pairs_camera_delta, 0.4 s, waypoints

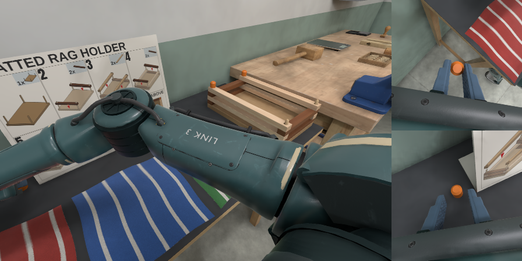R -434 130 448, -30 11 95, 91 -26 32, 38. L -584 208 148, 18 40 90, 94 21 -28, 21. Base. Head -39 38. Camera 424, 0 -79 -61

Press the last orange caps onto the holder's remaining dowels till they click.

R: position x=-1 y=+0 z=+3 rotation rx=+0.0 ry=+0.0 rz=+0.0 grip=-4 | L: position x=+0 y=+0 z=+0 rotation rx=+0.0 ry=+0.0 rz=-0.1 grip=-10 | base forward=+0 left=+0 turn_left=+0.0
